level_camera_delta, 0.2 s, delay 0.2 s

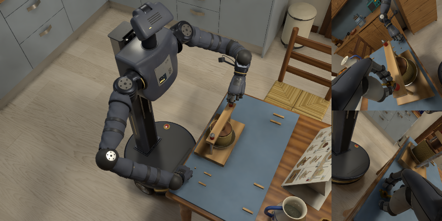R -39 1508 712, 0 100 0, 38 0 93, 32, tips 15 23 124, 24 70 125, 6 71 125, -10 40 66, -21 39 59. L 231 1291 1031, -1 100 -3, 36 3 93, 9, tips 15 -33 124, 24 -57 125, 6 -57 125, -10 -43 56, -22 -41 50. Base. Camera 2295, -6 79 60, 100 8 0

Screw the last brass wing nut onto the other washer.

R500500500500500500501t500499500i500501500m500501500r500500500l500500500 L500504500500500500491t500489497i499504499m500507497r500500500l500500500
